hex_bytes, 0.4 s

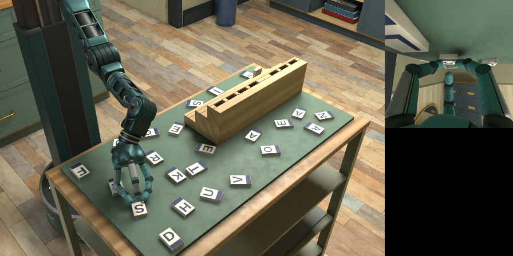R -152 882 779, 23 64 -73, 92 -38 -4, 25, tips 0 -23 153, 21 12 153, -14 8 150. Base. Camera 1776, 0 63 78, 100 0 0

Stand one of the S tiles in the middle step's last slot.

7C48267C6800800800FAA8008197FC7E47F27EC8107F57F8800800800
